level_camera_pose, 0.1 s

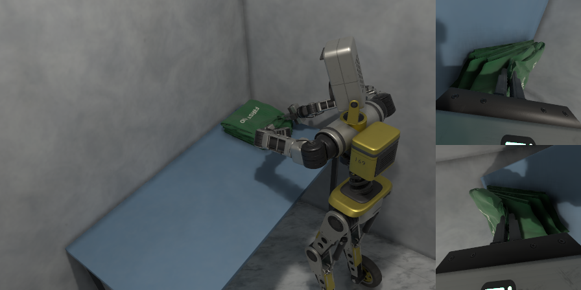R 225 1329 1896, -69 53 49, 40 85 -36, 6. L 83 1328 1739, -51 52 68, -39 -85 35, 7. Base. Camera 1404, -8 61 79, 99 13 0
R556832724431553549540585464006 L521832685449552568461415535007 B500500500

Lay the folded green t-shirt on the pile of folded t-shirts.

R557833723431554549540584464003 L521833684449553567460416536005
